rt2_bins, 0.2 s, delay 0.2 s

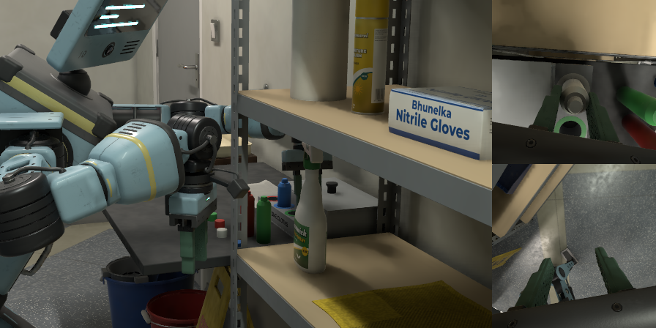R 342 -428 135, 1 -1 -100, -42 -91 0, 55. L 666 40 93, 0 -23 -97, -100 0 0, 32. Base. Camera 197 -1641 576, 18 96 -22, 98 -19 1

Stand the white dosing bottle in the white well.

0 128 128 128 128 128 128 128 128 128 128 128 128 128 189 128 128 128
